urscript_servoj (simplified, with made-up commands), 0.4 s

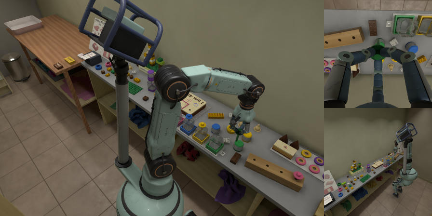R joints 22 -4 108 4 66 -88, 345 -136 212, 0 0 -100, 44 90 0, 14, tips 0 -15 146, 12 6 145, -14 9 146. Torso joints 215. Base. Camera -363 -451 1001, 46 58 -67, 76 -65 -5
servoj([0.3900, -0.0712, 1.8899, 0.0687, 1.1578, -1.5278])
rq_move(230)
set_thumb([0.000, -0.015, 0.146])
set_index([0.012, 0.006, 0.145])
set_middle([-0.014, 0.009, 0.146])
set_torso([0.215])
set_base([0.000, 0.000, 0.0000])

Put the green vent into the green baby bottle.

servoj([0.1810, -0.1951, 1.9897, 0.0374, 1.1769, -1.3090])
rq_move(255)
set_thumb([0.000, -0.006, 0.142])
set_index([0.003, 0.001, 0.140])
set_middle([-0.004, 0.002, 0.140])
